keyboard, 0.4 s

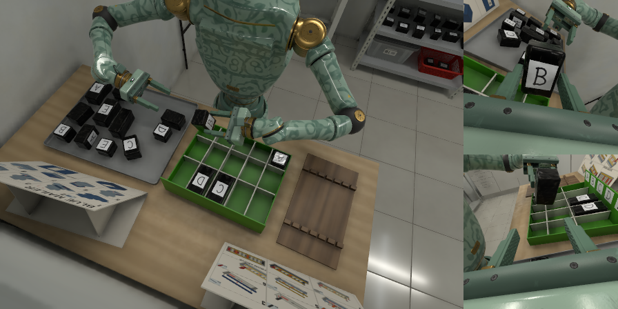R -212 699 604, 90 24 -37, -37 -1 -93, 72. L -37 698 510, -89 31 34, 26 -27 93, 56. Base. Camera 880, 4 87 49, 100 -4 0

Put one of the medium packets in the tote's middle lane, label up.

R> a67 f29 w53 i7 q1 j24 L> d39 f20 s29 i9 q10 l25 x3
